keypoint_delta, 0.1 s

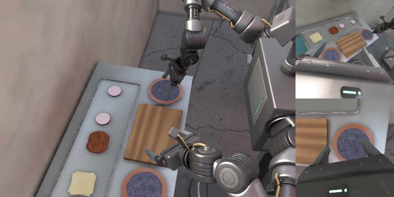R 88 1053 975, -44 90 -2, -4 0 100, 97. L 56 797 494, -44 60 67, 82 -3 57, 110. Camera 1136, 0 76 64, 100 0 0

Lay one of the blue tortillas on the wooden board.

R501528501497500533499500467 L500500501
